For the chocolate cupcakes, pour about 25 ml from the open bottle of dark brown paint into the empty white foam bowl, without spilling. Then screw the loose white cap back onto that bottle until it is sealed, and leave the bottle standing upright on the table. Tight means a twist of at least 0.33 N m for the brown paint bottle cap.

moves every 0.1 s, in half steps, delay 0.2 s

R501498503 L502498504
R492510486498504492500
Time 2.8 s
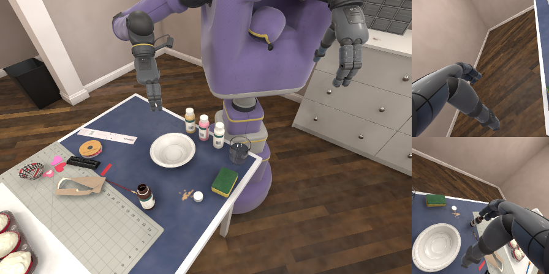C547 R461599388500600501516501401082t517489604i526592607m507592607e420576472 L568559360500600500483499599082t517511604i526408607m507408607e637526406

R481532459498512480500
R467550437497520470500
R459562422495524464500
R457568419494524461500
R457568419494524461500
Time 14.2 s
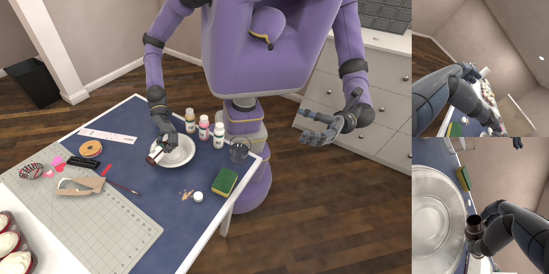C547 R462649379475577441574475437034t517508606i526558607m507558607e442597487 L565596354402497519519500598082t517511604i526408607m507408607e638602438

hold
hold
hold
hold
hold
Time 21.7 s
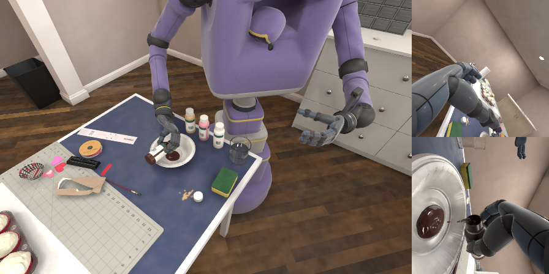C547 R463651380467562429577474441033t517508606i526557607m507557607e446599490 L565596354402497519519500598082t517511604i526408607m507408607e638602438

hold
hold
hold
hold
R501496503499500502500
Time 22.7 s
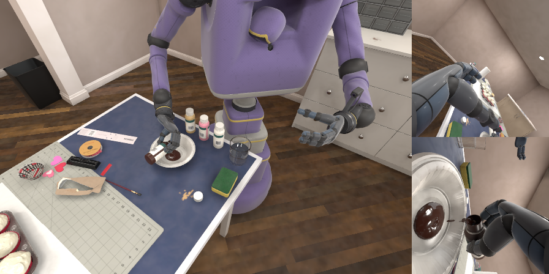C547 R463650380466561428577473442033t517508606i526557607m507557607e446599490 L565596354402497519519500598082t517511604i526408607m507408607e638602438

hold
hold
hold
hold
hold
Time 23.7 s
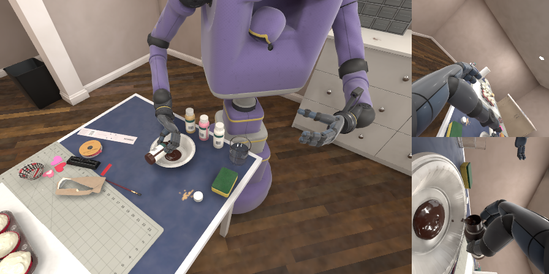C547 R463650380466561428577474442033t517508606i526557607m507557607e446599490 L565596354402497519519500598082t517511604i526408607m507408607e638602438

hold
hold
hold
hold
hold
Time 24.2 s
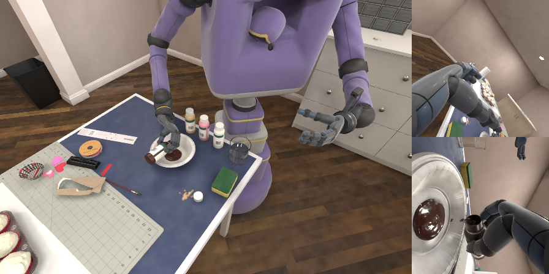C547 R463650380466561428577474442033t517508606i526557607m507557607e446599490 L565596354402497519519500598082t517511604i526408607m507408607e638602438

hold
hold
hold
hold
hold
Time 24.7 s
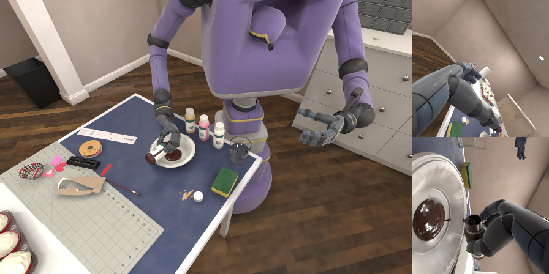C547 R463650380466561428577474442033t517508606i526557607m507557607e446599490 L565596354402497519519500598082t517511604i526408607m507408607e638602438

hold
hold
hold
hold
hold
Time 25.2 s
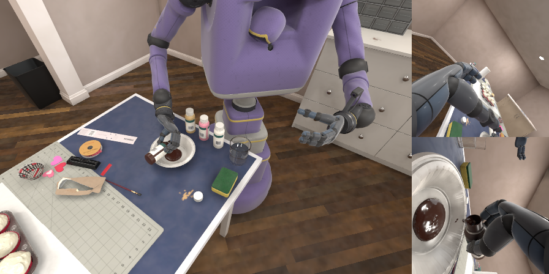C547 R463650380466561428577474442033t517508606i526557607m507557607e446599490 L565596354402497519519500598082t517511604i526408607m507408607e638602438

hold
R502496501503500499500
R499494497515500491500
R496492495528500478500
R494484494536500473500e469490474
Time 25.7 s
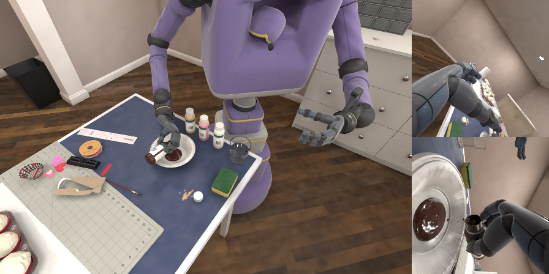C547 R463650380467562429577474441033t517508606i526557607m507557607e446599490 L565596354402497519519500598082t517511604i526408607m507408607e638602438

R494476494536500473500e470490469
R496472495536500473500
R498472496536500473500
R498470496538500474500
R499468497534500476500
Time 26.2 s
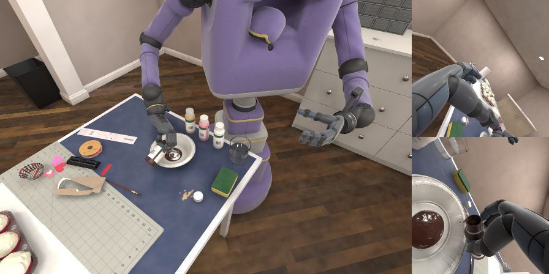C547 R462647379484586452571476434033t517508606i526557607m507557607e438596483 L565596354402497519519500598082t517511604i526408607m507408607e638602438

R500478500521500485500
hold
hold
hold
hold
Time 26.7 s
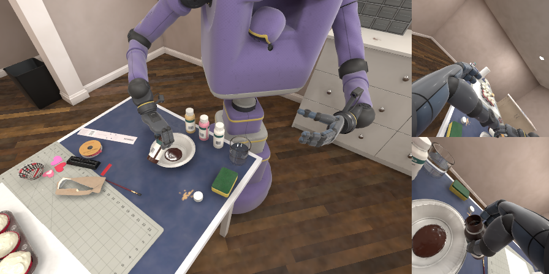C547 R462642378499596474567481429033t517508606i526557607m507557607e431591475 L565596354402497519519500598082t517511604i526408607m507408607e638602438

hold
hold
hold
hold
hold
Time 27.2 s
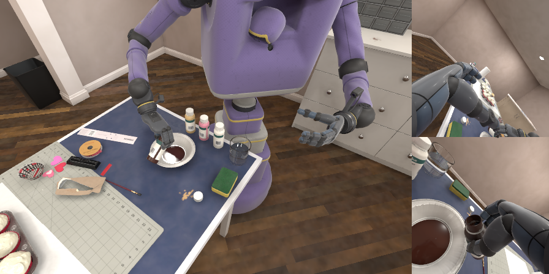C547 R462642378499596473567481429033t517508606i526557607m507557607e431591475 L565596354402497519519500598082t517511604i526408607m507408607e638602438

hold
hold
hold
hold
hold
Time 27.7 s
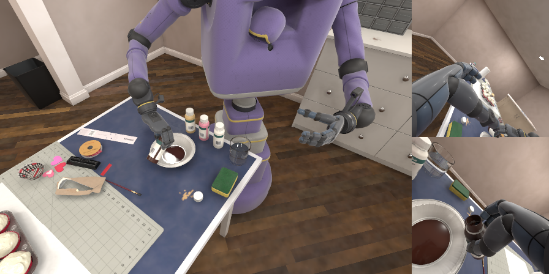C547 R462642378499596473567481429033t517508606i526557607m507557607e431591475 L565596354402497519519500598082t517511604i526408607m507408607e638602438

hold
R501490503513500491500
R501482503526500481500
R502474501533500474500
R506466501536500473500
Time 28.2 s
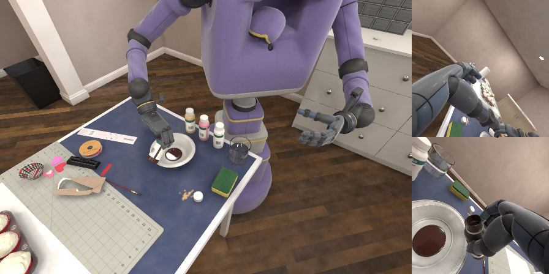C547 R462642379501597477567482428033t517508606i526557607m507557607e430590474 L565596354402497519519500598082t517511604i526408607m507408607e638602438

R520438498530506474500
R532410494525510475500
R540396492520512479500
R542390489515514483500
R543390487514514485500
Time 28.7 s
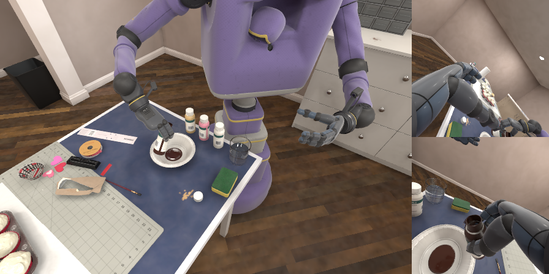C547 R466629378524597504561489421033t517508606i526557607m507557607e423584464 L565596354402497519519500598082t517511604i526408607m507408607e638602438

R546392486515514483500
R555398485513516482500
R564404484513516482500
R575416481515516483500
R583430477515514483500
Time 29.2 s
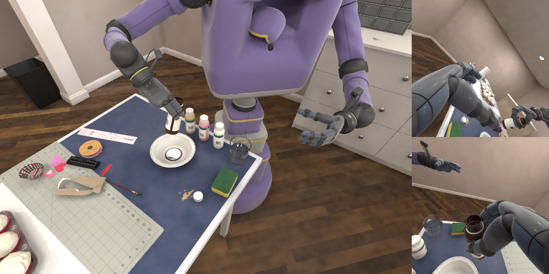C547 R479601374539591513548492413033t517508606i526557607m507557607e419577454 L565596354402497519519500598082t517511604i526408607m507408607e638602438

R581452475512514484500 L492498505
R575470478508512486500e536534435 L484496507
R577480480507510488500e558570435 L475496510
R591486475510510488500e571568424 L462496512
R605492469510510488500e579556420 L449496513
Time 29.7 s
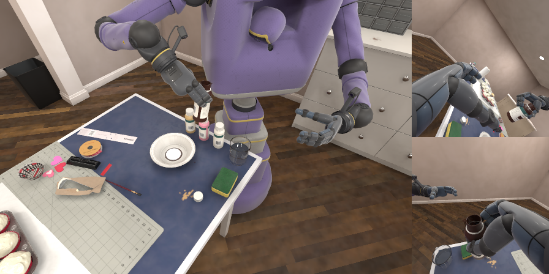C547 R499585368553583518536498407033t517508606i526557607m507557607e420572436 L563596354402497519519500598082t517511604i526408607m507408607e638602438

R607496468509510489500e583548424 L447494514
R601498471509510489500 L452494512
R582496478506510490500 L462494512
R559496485504506493500 L471496508
R530498493502504497500 L485496505
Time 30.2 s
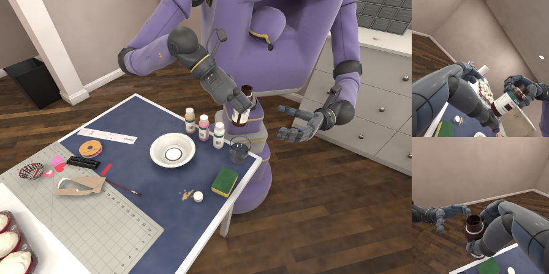C547 R526584360563575521527503404033t517508606i526557607m507557607e441586417 L551596357402496519519500598082t517511604i526408607m507408607e633603437

hold
hold
hold
R501496503 L502498504
hold
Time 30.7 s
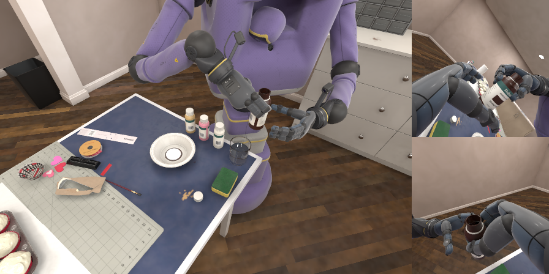C547 R534584358566572520524505403033t517508606i526557607m507557607e447589413 L547596358402497519519500598082t517511604i526408607m507408607e631603436

hold
L472498506t500495501i500506500m500506500
L444498510t500494501i500502500m500501500
L426496513501500503500t500485503i500511501m500507501
L424496512t500493500i500505500m500505500
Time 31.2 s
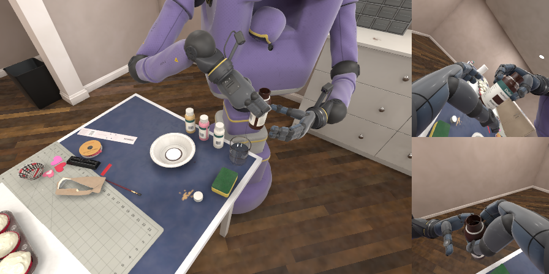C547 R534583358566572520524505403033t517508606i526557607m507557607e447589413 L545596358402497518518500598082t517510605i526409607m507409607e630603436

L436498512t500496500e464496487
L454498509i500503499m500503499
L478498505t500497500i500503500m500501500
Lt500484500i500511500m500506500
Lt500496500i500504500m500502500
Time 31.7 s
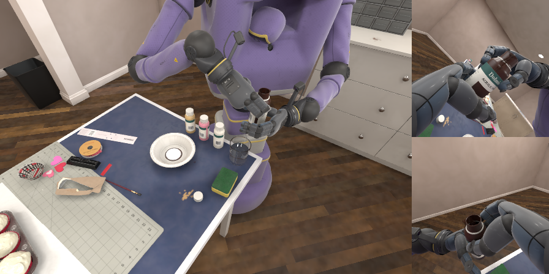C547 R534583358566572520524505403033t517508606i526557607m507557607e447589413 L527596360402495518519500598067t517499606i526417607m507417607e619603433

Lt500505500i500501500
Lt500510499i500498500
Lt501496500i500506500m500506500
Lt502486499i500514500m500514500
Lt502486500i500512501m500512501
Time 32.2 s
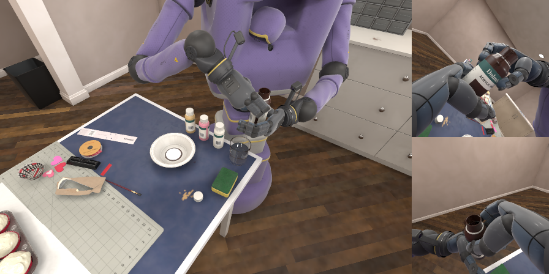C547 R534583358566572520524505403033t517508606i526557607m507557607e447589413 L526596360402495518518499598061t517497606i526421607m507421607e619603433

Li500517497m500517497
Lt500504500i500516496m500516496
Lt500498500i500516495m500516495
Lt500496499i500515493m500515493
Lt500496500i500514492m500514492
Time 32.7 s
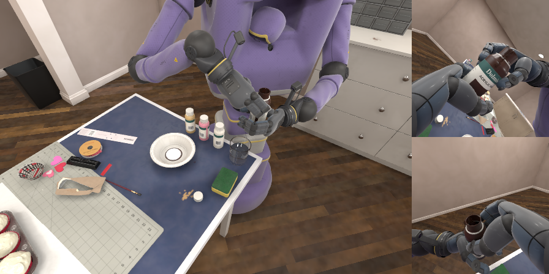C547 R534583358566572520524505403033t517508606i526557607m507557607e447589413 L526596360402495518518499598028t519485606i526442605m507442605e619603433

Lt500496500i500514491m500514491
Li500513490m500513490
Li500512489m500512489
Lt499499500i500511489m500511489
Li500510488m500510488
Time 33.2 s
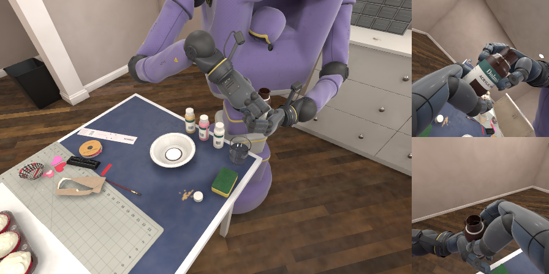C547 R534583358566572520524505403033t517508606i526557607m507557607e447589413 L526596360402495518518499598004t519483606i526463594m507463594e619603433

Rt501522497i500485494m500491497 L502496504t498498500i500510488m500510488
Rt500508499i500495498m500497499 Lt498497501i500510488m500510488
Rt500499500i500501500m500501500 Lt499493501i500509488m500509488
Rt500497500i500504500m500504500 Lt500490501i500509488m500509488
R497496501t500496500i500505500m500505500
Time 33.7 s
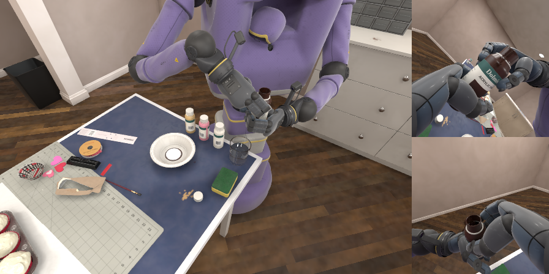C547 R534583358566572520524505403034t517507606i526557607m507557607e448589413 L526596360402496519519499598004t517487606i526467590m507467590e619603433

Rt500488499i500522498m500517499
Rt500492499i500518499m500517499 Lt501492499i500509488m500509488
Rt500499500i500512499 Lt502490498
Rt500506501 Lt502488498
Lt503487499
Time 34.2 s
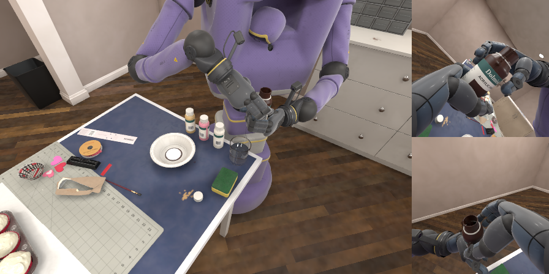C547 R533583358566572520524505403061t517497605i526574607m507574607e447589413 L526596360402495518518499598005t516488606i526467589m507467589e619603433

R501496503t500504500 Lt502487500
R497492501
R494488499
R487480499
R474476496499498502500
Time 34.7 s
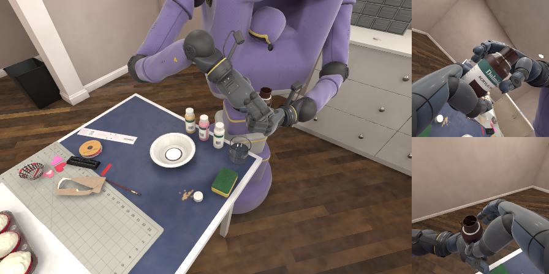C547 R533583358566572520524505403058t517503606i526577606m507577606e447589413 L526596360402495518518499598000t518484605i526468588m507468588e619603433

R455486489496494507500
R442508483492490514500
R446548480486486522500
R457588482485484528500
R464606487484482530500
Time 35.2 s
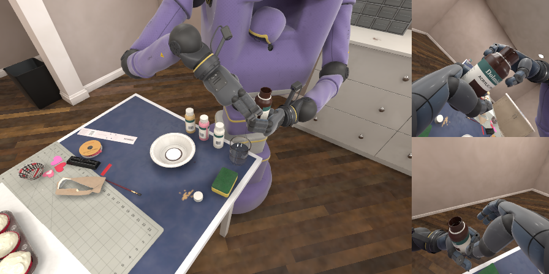C547 R524581354562576520528503404058t517503606i526577606m507577606e442584413 L526596360402495518518499598001t518484606i526468588m507468588e619603433

R465606488484482530500
R464606487484482530500
R465606485484482530500
R466606486484482530500
R465606488483482527500
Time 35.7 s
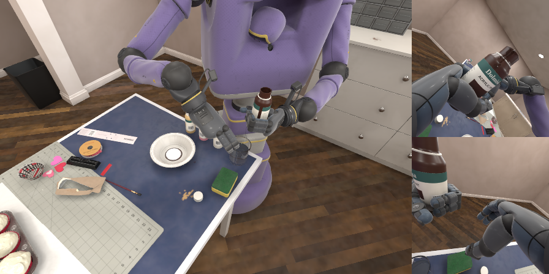C547 R512608350536592516543498410058t517503606i526577606m507577606e438586419 L526596360402495518518499598001t518484606i526468588m507468588e619603433

R464606487484484525500
R464606487485486524500
R465604488487488520500
R467598489491488518500
R473578490493492515500
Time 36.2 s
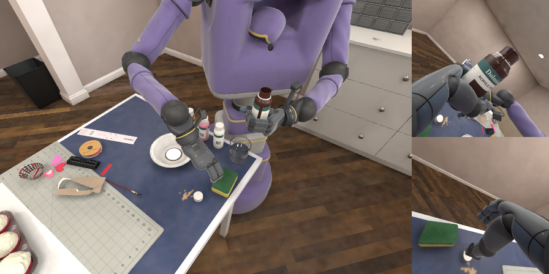C547 R501638345511599506558498418058t517503606i526577606m507577606e440590422 L526596360402495518518499598001t518484606i526468588m507468588e619603433

R481556493494496510500
R489528498
R497506501
hold
hold
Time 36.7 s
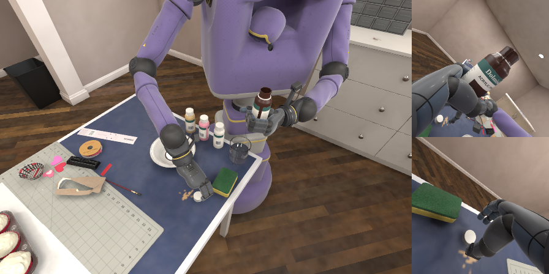C547 R494657342500600500563500422058t517503606i526577606m507577606e444594422 L526596360402495518518499598001t518484606i526468588m507468588e619603433

hold
hold
R502494501
hold
hold
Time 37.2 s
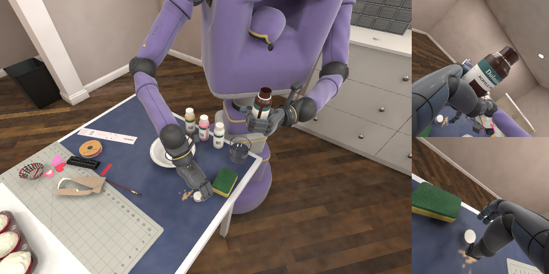C547 R494657342500600500563500422058t517503606i526577606m507577606e445594422 L526596360402495518518499598001t518484606i526468588m507468588e619603433

R502496501500498500500
hold
R501502503t500505500i500495500m500495500
R501526503i500497500m500498500
R500550500i500496500m500496500
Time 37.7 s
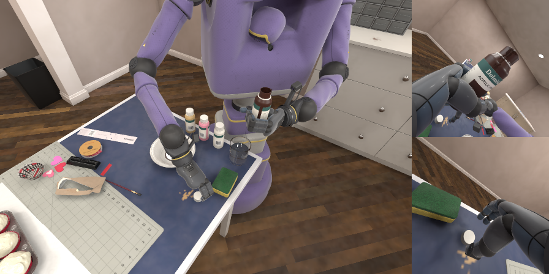C547 R494657342500600500564500423058t517503606i526577606m507577606e445594421 L526596360402495518518499598001t518484606i526468588m507468588e619603433

R501550498t500506500i500496500
R501536498t499500500i500499500m500499500
R502516501t500507500i500495500m500497500
R501502503t500499500i500499500m500499500
hold
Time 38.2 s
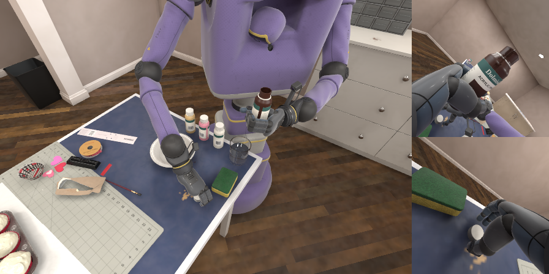C547 R494667341500600500564500423047t517510606i526573606m507573606e450597420 L526596360402495518518499598001t518484606i526468588m507468588e619603433

Ri500501500m500501500
Rt500504500i500495500m500495500
Ri500495500m500495500
Rt500505500i500495500m500495500
Rt500504500i500495500m500495500
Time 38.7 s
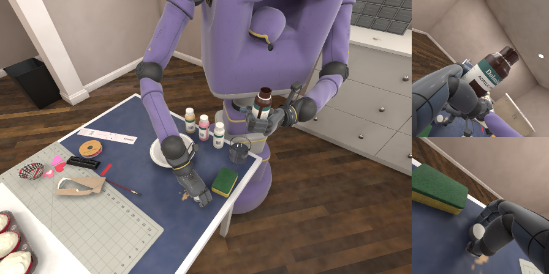C547 R494668341500600500563500423042t517511606i526569606m507569606e450597420 L526596360402495518518499598001t518484606i526468588m507468588e619603433

Rt500504500i500495500m500495500
Rt500504500i500495500m500495500
Rt500504500i500495500m500495500
Rt500504500i500495500m500495500
Rt500499500i500498500m500501500
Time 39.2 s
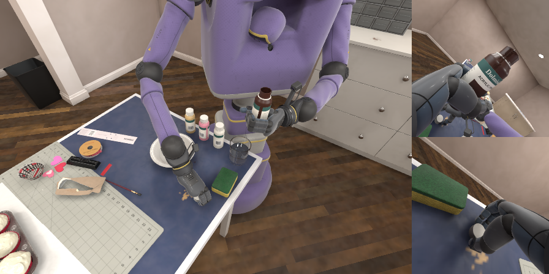C547 R494668341500600500563500423030t517517606i526562606m507562606e450597420 L526596360402495518518499598001t518484606i526468588m507468588e619603433

Rt500507499i500497499m500499500
Rt501514497i500493497m500497499
Rt501519495i500489496m500494498
R501492503500498500500t501517496
R502466504500486500500t501517496i500487496m500493498
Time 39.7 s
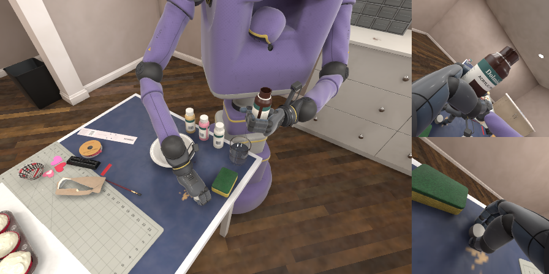C547 R494668341500600500563500423026t517518606i526560607m507560607e450597420 L526596360402495518518499598001t518484606i526468588m507468588e619603433

R505434503499472502500
R510404504499458502500
R518388509500446500500
R525384513500442500500
R528384515500440500500
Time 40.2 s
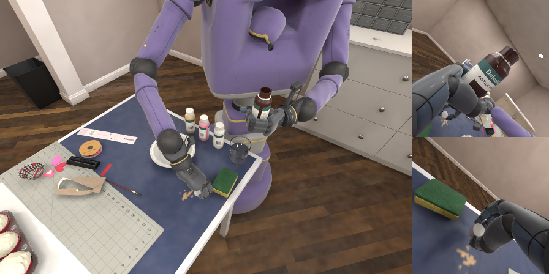C547 R495656342499600500577500436024t517519605i526559606m507559606e445592418 L526596360402495518518499598001t518484606i526468588m507468588e619603433

R528384515500440500500
R528384515500440500500
R528386515502440501500
R528386515502442501500
R528386515500442500500
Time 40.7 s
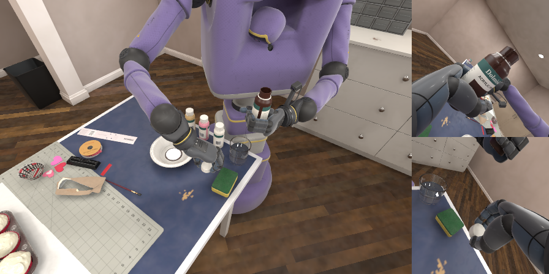C547 R501626345500600499599500486024t517519605i526559606m507559606e443581409 L526596360402495518518499598001t518484606i526468588m507468588e619603433

R528386515500440500500
R528384515502440501500
R530384516502442501500e549438444
R530386516502442501500e544418449
R530388516500440500500e541400453
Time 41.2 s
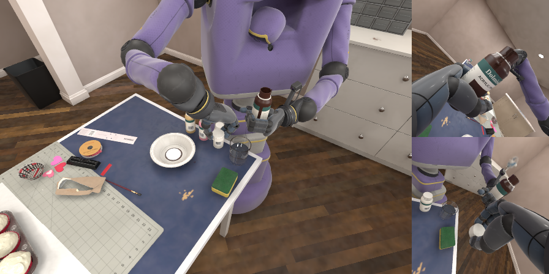C547 R508595348500600499591500541024t517519605i526559606m507559606e452569395 L526596360402495518518499598001t518484606i526468588m507468588e619603433

R535392520500432500500e552394459
R544404523499426502500e564392465
R555432525499424502500e570394475
R562462529500424500500e573402485
R564488533500424500500e578418492 Le499498497
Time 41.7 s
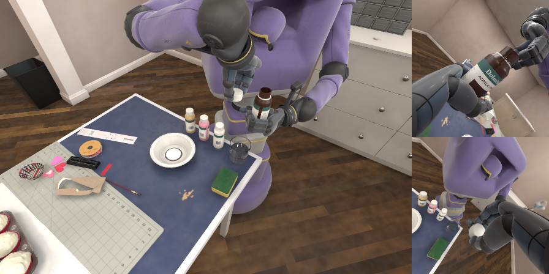C547 R517567352500600500551500586024t517519605i526559606m507559606e465544384 L526596360402495518518500598001t518484606i526468588m507468588e619603433

R564504533500426500500e584434498
R556510528500438500500e574454502
R541508521500454500500e559468504
R522504514500474500500
R507500507
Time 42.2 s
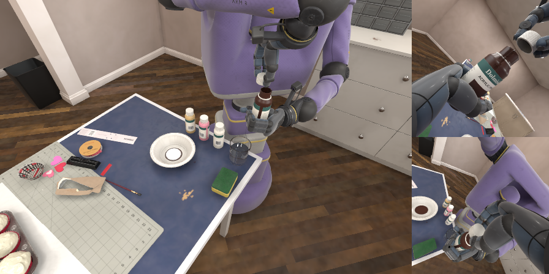C547 R533564359500600500487500599024t517519605i526559606m507559606e484523382 L526596360402495518519499598001t518484606i526468588m507468588e619603433

hold
hold
hold
hold
R500500504
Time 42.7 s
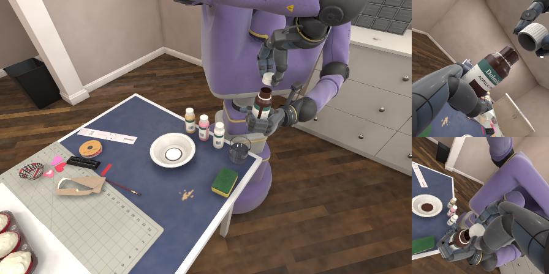C547 R536565361500600500476500597024t517519605i526559606m507559606e488521383 L526596360402495518518499598001t518484606i526468588m507468588e619603433

hold
hold
R500498504
hold
hold
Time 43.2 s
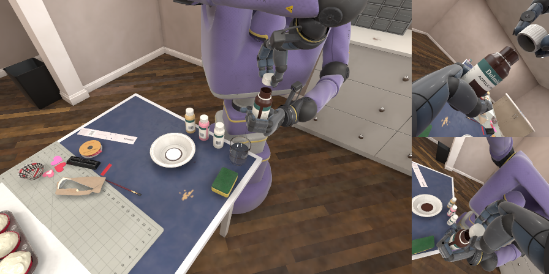C547 R536565361500600500476500597024t517519605i526559606m507559606e488521383 L526596360402495518518499598001t518484606i526468588m507468588e619603433

R498508499499498502500
R496518495501498503500
R497516498
R497508501
R499504502
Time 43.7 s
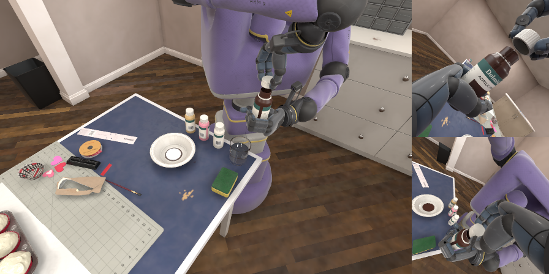C547 R536567360499600500475499597024t517519605i526559606m507559606e488523382 L526596360402495518518499598001t518484606i526468588m507468588e619603433

hold
hold
hold
hold
R502500504
